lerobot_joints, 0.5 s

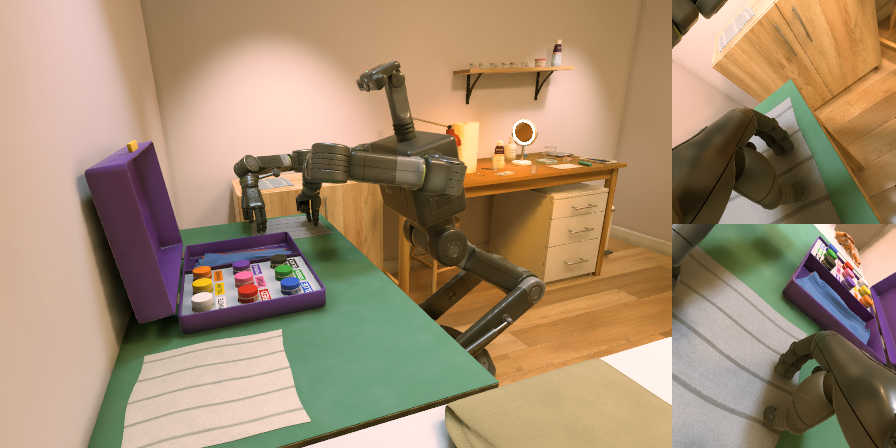R joints 96 50 -79 88 115 -72 -56, 543 -187 15, 1 2 -100, 0 100 2, 41, tips 15 13 124, 24 68 125, 7 69 125, -10 40 66, -21 39 60. L joints 116 2 -102 105 89 -39 16, 353 -185 15, 0 -1 -100, 0 100 -1, 39, tips 15 -14 125, 24 -67 125, 6 -69 125, -10 -40 66, -21 -39 59. Torso joints 133. Base. Camera 686 1145 440, -28 -91 -31, -95 31 -4
{"right_j1.pos": 96.1, "right_j2.pos": 49.9, "right_j3.pos": -79.0, "right_j4.pos": 88.1, "right_j5.pos": 115.2, "right_j6.pos": -71.8, "right_j7.pos": -56.4, "right_grip.pos": 43, "right_thumb_x.pos": 14.8, "right_thumb_y.pos": 12.5, "right_thumb_z.pos": 124.5, "right_index_x.pos": 23.9, "right_index_y.pos": 68.1, "right_index_z.pos": 125.3, "right_middle_x.pos": 6.5, "right_middle_y.pos": 68.6, "right_middle_z.pos": 125.3, "right_ring_x.pos": -9.6, "right_ring_y.pos": 40.2, "right_ring_z.pos": 66.1, "right_little_x.pos": -21.0, "right_little_y.pos": 38.9, "right_little_z.pos": 59.6, "left_j1.pos": 116.3, "left_j2.pos": 2.1, "left_j3.pos": -102.0, "left_j4.pos": 105.1, "left_j5.pos": 88.7, "left_j6.pos": -39.1, "left_j7.pos": 16.3, "left_grip.pos": 41, "left_thumb_x.pos": 14.8, "left_thumb_y.pos": -13.9, "left_thumb_z.pos": 124.6, "left_index_x.pos": 23.5, "left_index_y.pos": -67.4, "left_index_z.pos": 125.3, "left_middle_x.pos": 5.8, "left_middle_y.pos": -68.6, "left_middle_z.pos": 125.4, "left_ring_x.pos": -9.9, "left_ring_y.pos": -40.5, "left_ring_z.pos": 65.9, "left_little_x.pos": -21.1, "left_little_y.pos": -39.3, "left_little_z.pos": 59.3, "t1.pos": 132.7, "forward.pos": 0.0, "left.pos": 0.0, "turn_left.pos": 0.0}

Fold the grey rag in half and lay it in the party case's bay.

{"right_j1.pos": 95.9, "right_j2.pos": 50.0, "right_j3.pos": -78.9, "right_j4.pos": 88.1, "right_j5.pos": 115.4, "right_j6.pos": -71.6, "right_j7.pos": -56.6, "right_grip.pos": 30, "right_thumb_x.pos": 14.9, "right_thumb_y.pos": 23.8, "right_thumb_z.pos": 123.5, "right_index_x.pos": 23.7, "right_index_y.pos": 63.5, "right_index_z.pos": 124.3, "right_middle_x.pos": 6.5, "right_middle_y.pos": 65.0, "right_middle_z.pos": 124.1, "right_ring_x.pos": -10.6, "right_ring_y.pos": 40.2, "right_ring_z.pos": 66.1, "right_little_x.pos": -21.2, "right_little_y.pos": 39.3, "right_little_z.pos": 59.3, "left_j1.pos": 116.1, "left_j2.pos": 2.0, "left_j3.pos": -102.1, "left_j4.pos": 105.1, "left_j5.pos": 88.3, "left_j6.pos": -38.8, "left_j7.pos": 16.5, "left_grip.pos": 0, "left_thumb_x.pos": 19.1, "left_thumb_y.pos": -58.1, "left_thumb_z.pos": 111.6, "left_index_x.pos": 21.6, "left_index_y.pos": -46.5, "left_index_z.pos": 118.6, "left_middle_x.pos": 5.9, "left_middle_y.pos": -48.8, "left_middle_z.pos": 117.7, "left_ring_x.pos": -9.8, "left_ring_y.pos": -40.4, "left_ring_z.pos": 60.5, "left_little_x.pos": -20.3, "left_little_y.pos": -40.4, "left_little_z.pos": 55.0, "t1.pos": 132.5, "forward.pos": 0.0, "left.pos": 0.0, "turn_left.pos": 0.0}
